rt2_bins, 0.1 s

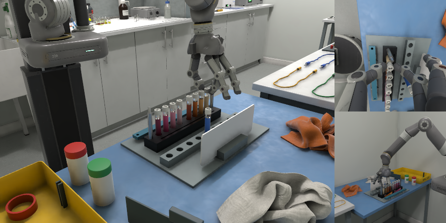R 529 341 118, 13 1 -99, 98 18 13, 16, tips 0 -21 176, 30 95 176, 0 18 178, -30 95 176. Camera 1157 -250 435, -75 51 -42, 57 82 -2

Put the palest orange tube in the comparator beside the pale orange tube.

0 128 128 132 128 128 128 219 128 127 128 128 128 128 128 129 128 128 128 128
